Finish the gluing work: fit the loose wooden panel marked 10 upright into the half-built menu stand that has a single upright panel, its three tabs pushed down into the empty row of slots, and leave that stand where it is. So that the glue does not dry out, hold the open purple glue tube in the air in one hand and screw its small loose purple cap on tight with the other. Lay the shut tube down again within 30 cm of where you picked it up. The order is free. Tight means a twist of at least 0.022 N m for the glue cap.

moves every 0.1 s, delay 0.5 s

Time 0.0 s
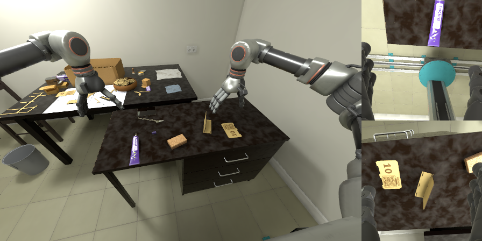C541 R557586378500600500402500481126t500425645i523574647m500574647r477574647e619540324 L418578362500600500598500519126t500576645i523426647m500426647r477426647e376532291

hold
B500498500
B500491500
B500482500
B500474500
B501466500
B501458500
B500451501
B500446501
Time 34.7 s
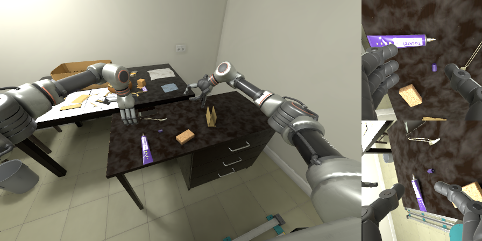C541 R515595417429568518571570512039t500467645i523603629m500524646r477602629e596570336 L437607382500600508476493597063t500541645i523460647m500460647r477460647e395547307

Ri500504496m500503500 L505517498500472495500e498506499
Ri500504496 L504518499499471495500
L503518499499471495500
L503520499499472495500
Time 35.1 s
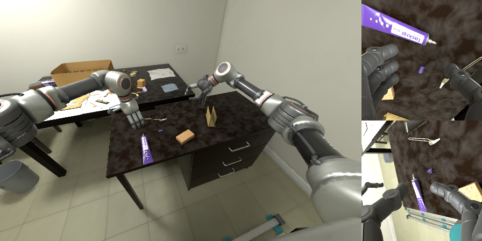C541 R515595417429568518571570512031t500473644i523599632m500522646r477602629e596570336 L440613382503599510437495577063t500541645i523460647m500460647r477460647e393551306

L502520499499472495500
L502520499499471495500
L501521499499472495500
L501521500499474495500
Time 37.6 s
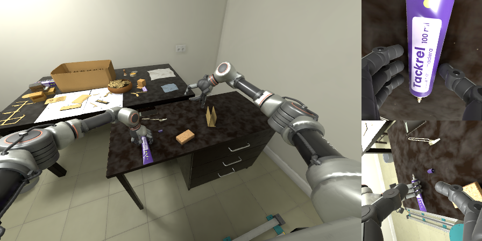C541 R515595417429568518571570512036t500472645i523598633m500526646r477603629e596570336 L444655381511598514407515468049t500534645i523467647m500467647r477467647e396574305

Lt500496500i500506500m500505500r500505500
Lt500496500i500506500m500505500r500506500
Lt500496500i500506500m500505500r500505500
Lt500501500i500500499m500505500r500506500
Lt500499500i500502500m500501500r500501500
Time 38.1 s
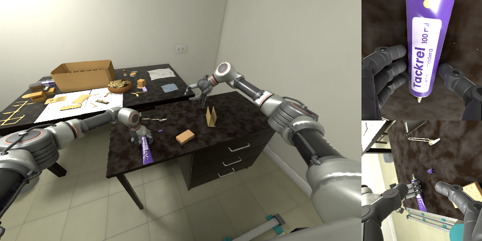C541 R515595417429568518571570512036t500472645i523598633m500526646r477603629e596570336 L444655381511598514407515468043t500532645i523471647m500471647r477471647e396574305

L500501500t500494499i500503499m500501499r500502499
Lt500489498i500506499m500502499r500503499
Lt500489497m500504498r500504498
Lt500489497i500507498m500505499r500505498
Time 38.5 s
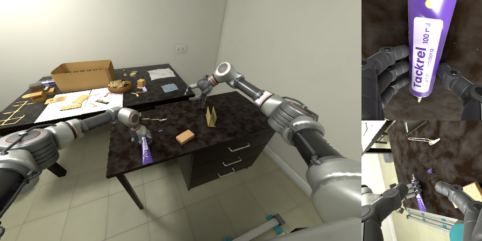C541 R515595417429568518571570512036t500472645i523598633m500526646r477603629e596570336 L444655381511598514407515468036t500529645i523475647m500476647r477476647e396574305

hold
L500500500
hold
hold
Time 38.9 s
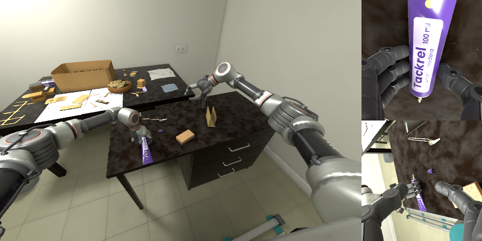C541 R515595417429568518571570512036t500472645i523598633m500526646r477603629e596570336 L444655381511598514407515468035t500529645i523476647m500476646r477477647e396574305

L500490500
L500478500
L500466500
L500459500
L500455500500501500500
L500455500
L500458500e497475501
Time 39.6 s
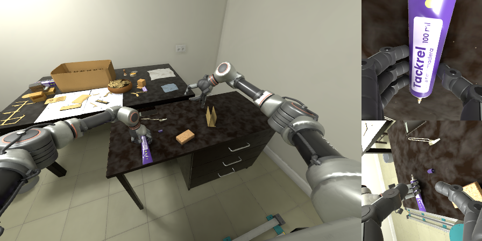C541 R515595417429568518571570512036t500472645i523598633m500526646r477603629e596570335 L444652381511598514407515468034t500528645i523476647m500476646r477477646e395573305

L500462500
L500470500
L500478500
L500489500
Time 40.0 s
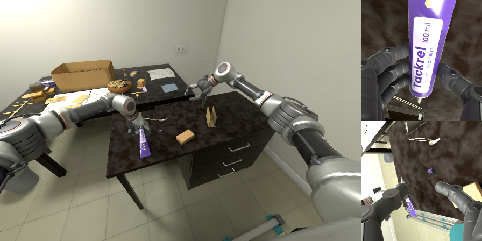C541 R515595417429568518571570512036t500472645i523598633m500526646r477603629e596570336 L444635381511598515406515468034t500528645i523476647m500476646r477477646e392564305

hold
hold
B500500501
B500500508
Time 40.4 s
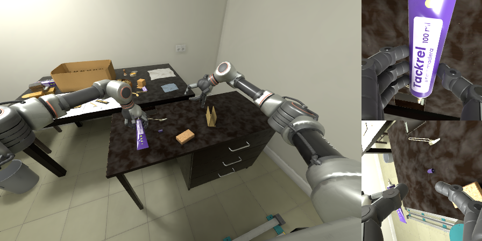C541 R515595417429568518571570512036t500472645i523598633m500526646r477603629e596570336 L444619381511598514406515468034t500528645i523476647m500476646r477477646e390555305

B500500521
B500500537
B500500550
B500500560
B500500567
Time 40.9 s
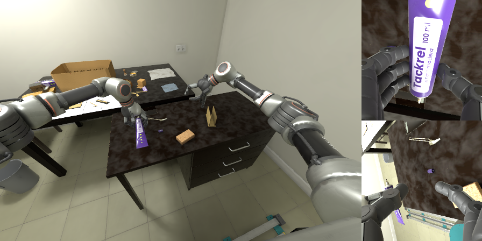C541 R515595417429568518571570512036t500472645i523598633m500526646r477603629e596570335 L444617381511598514406515468034t500528645i523476647m500476646r477477646e391553305

L500499500 B500500571
B500500570
B500500565
B500500557
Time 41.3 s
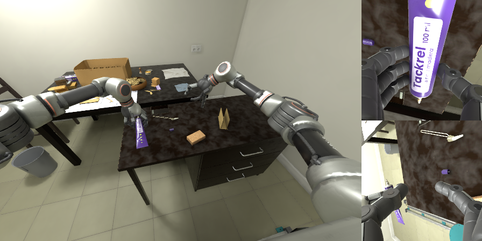C541 R514595417429568518570570512036t500472645i523598633m500526646r477603629e598570333 L444618381511598514406515468034t500528645i523476647m500476646r477477646e392553307

B500500547
B500500534
Ri500504496 B500500519
hold
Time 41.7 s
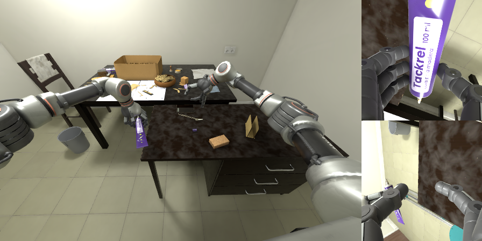C541 R515595417429568518571570512036t500472645i523598633m500526646r477603629e599570333 L444617381511598514406515468034t500528645i523476647m500476646r477477646e393553307

hold
hold
Ri500504496
hold
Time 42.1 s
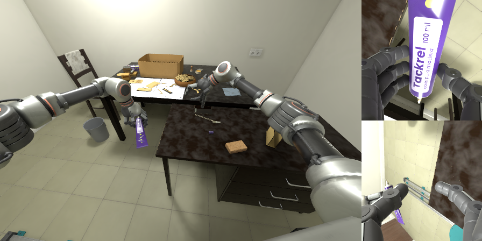C541 R515595417429569518571570512036t500472645i523598633m500526646r477603629e597570335 L444617381511598514406515468034t500528645i523476647m500476646r477477646e391553305

hold
hold
Ri500504496
hold
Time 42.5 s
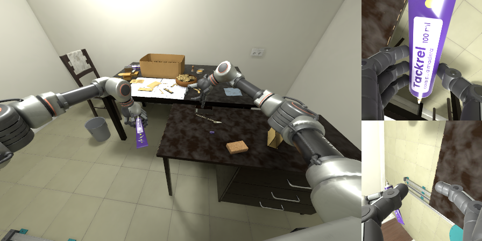C541 R514595417429568518571570512036t500472645i523598633m500526646r477603629e596570336 L444617381511598514406515468034t500528645i523476647m500476646r477477646e390553305

hold
R507500498502496495500 L511498499504505496500
R514501495505492490500i500504496 L523496498508510492500
R519502493507489487500 L533494496512513488500
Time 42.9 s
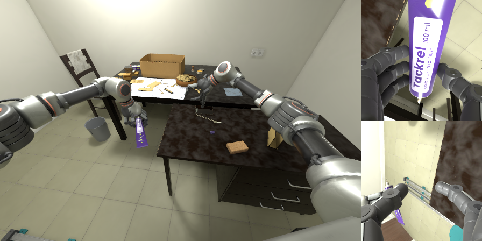C541 R515595417429568518571570512036t500472645i523598633m500526646r477603629e596570336 L444617381511598514406515468034t500528645i523476647m500476646r477477646e390553305

R523504492508487484500 L540494496516516486500i500507498r500504500
R524506492508485482500 L543493496519517486500
R524509492507483482500i500504496 L544493496520517486500
R524513492506482482500 L545494496521517486500
R523515493505482481500 L545494496523516487500
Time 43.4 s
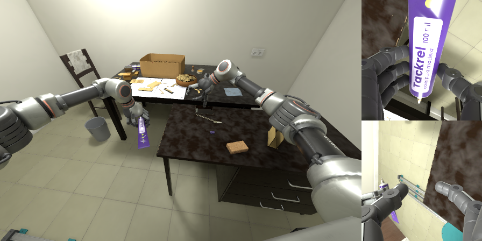C541 R518595416433573516575564519036t500472645i523598634m500526646r477603629e597568335 L449617381517597519405522476034t500528645i523476647m500476646r477477646e389555303

R521518493504481482500 L546494496524515487500
R519520493503481482500i500504497 L546494496525514488500
R519524493502480482500 L546495496525512489500
R519527494500480483500 L546495496526510489500e514532499
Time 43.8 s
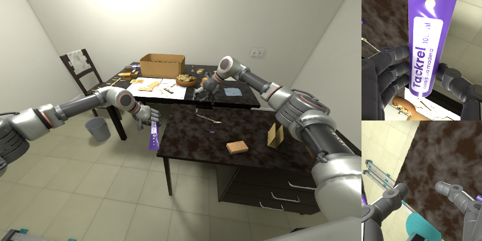C541 R528598413450586513581540543036t500472645i523597634m500526646r477603629e600563335 L468613380542583536410542508034t500528645i523476647m500476647r477477647e384562300

R518529494499480483500i500504496 L547495497527509489500e520535500
R516531495498480483500 L547495497528508489500e527546496
R514533495497481484500i500504497 L544495496527506490500e538567486
R513534495497482486500i500503498 L540495497524503491500e556589470
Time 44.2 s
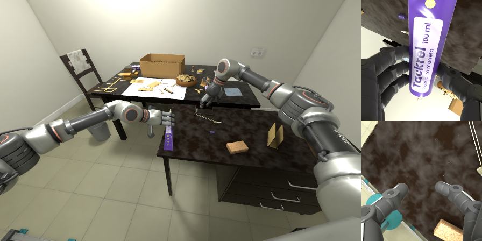C541 R538606410472596508572515567036t500472645i523597634m500526646r477603629e600560335 L488610379565558549424548544034t500528645i523476647m500476647r477477647e385574299

R512535495496482486500i500504497 L532497498520501493500e564583463
R512535496495483487500i500501499 L523499499516500494500e559559466
R509530497495486489500 L513500500510500496500e539533478
R506523498496489492500 Le517513490
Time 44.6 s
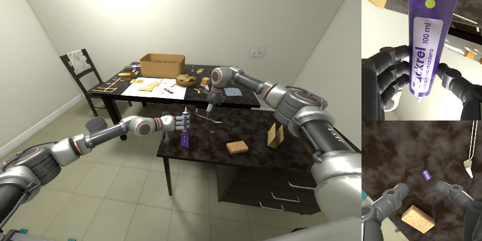C541 R547619407496600502550500587036t500472645i523599632m500526646r477603629e596560337 L509607377579526555439535571034t500528645i523476647m500476647r477477647e394590298

R503513499498494495500
R500504499500498498500
L501500499
hold
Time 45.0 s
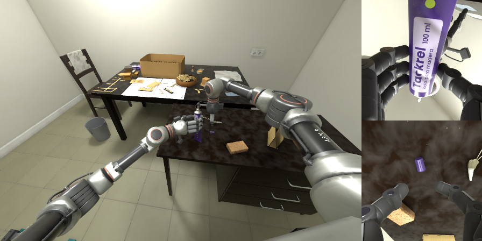C541 R553635405516599498524498597036t500472645i523602630m500526646r477603629e589564338 L523605377583501556445517582034t500528645i523476647m500476647r477477647e418621286

R500501501t500502500m500499500
R500509501t500503499m500497499
R500519500t500510497i500497502m500485496r500496503
R500525500t500501500i500500499m500499500r500499500
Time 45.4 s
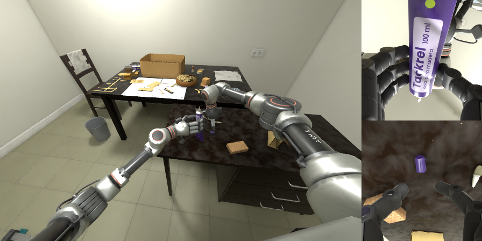C541 R555641404525597496513500599036t500472645i523602629m500526646r477603629e586567339 L524605377583498556445516582034t500528645i523476647m500476647r477477647e422624284

R500527500t500508498i500498502m500489497r500498502
R499524500t500497501i500502498m500505502r500503498
R499518500
R500510500m500507502r500501499 Lr500505498
